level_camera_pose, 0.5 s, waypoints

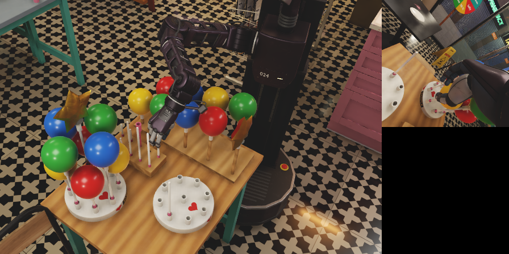R -56 895 757, -18 98 1, -58 -9 -81, 24, tips 13 21 104, 20 57 105, 5 57 105, -8 34 55, -18 32 50. Base. Camera 1204, 3 74 67, 100 -4 0
R486724439482598501442491419024t500500500i500500500m500500500r500500500l500500500 B500500500

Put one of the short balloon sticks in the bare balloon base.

R457730478482598504438491422024
